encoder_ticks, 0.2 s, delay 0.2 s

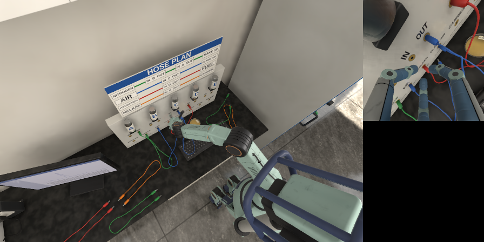R joints -26 37 86 114 -32 74, 656 200 170, 64 -18 -74, -76 -13 -63, 27, tips 0 -22 146, 18 11 146, -19 11 146. Torso joints 268. Base. Camera 164 454 1216, 39 -26 -89, -53 -85 1
1755,2470,3026,3343,1680,2891,27,0,-22,146,18,11,146,-19,11,146,268,0,0,2048

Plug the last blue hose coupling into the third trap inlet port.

1710,2466,3056,3364,1609,3020,28,0,-22,146,19,11,147,-19,11,146,268,0,0,2048
